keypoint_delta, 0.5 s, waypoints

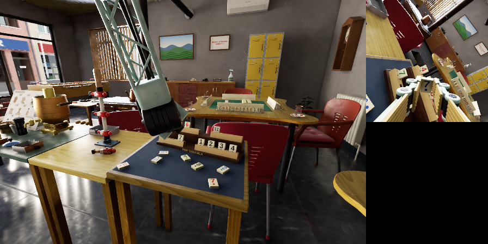R -49 218 745, 2 31 95, 66 -72 22, 28. Base. Camera 370, 0 29 96, 100 1 0

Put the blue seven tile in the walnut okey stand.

R460506561556522487575568451 B500500500
